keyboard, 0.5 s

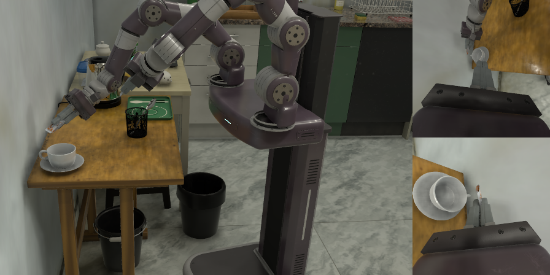R -454 622 1437, -66 49 -56, -50 -85 -15, 6. L -211 456 1334, -58 66 47, 76 65 2, 0. Base. Camera 1512, 2 41 91, 100 -4 0

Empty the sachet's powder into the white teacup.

R> a5 f25 w7 i12 q2 j8
